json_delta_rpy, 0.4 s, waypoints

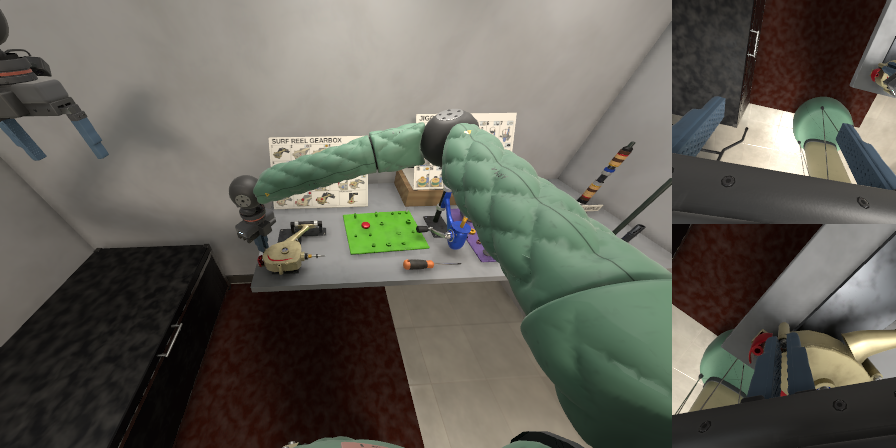R 656 196 883, 0 0 -100, 82 -58 0, 8. L 603 498 1233, 0 0 -100, 0 -100 0, 110. Base. Head -4 41. Camera 129 -2 1429, 75 -5 -66, -7 -100 0

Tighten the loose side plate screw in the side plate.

{"right": {"position": {"x": -0.4, "y": -0.5, "z": 0.4}, "rotation": {"roll": -0.1, "pitch": -0.1, "yaw": -21.3}, "grip": 0.00}, "left": {"position": {"x": -0.3, "y": 0.4, "z": 0.0}, "rotation": {"roll": 0.1, "pitch": 0.1, "yaw": 0.0}}, "base": {"forward": 0.0, "left": -0.1, "turn_left": 0.0}}
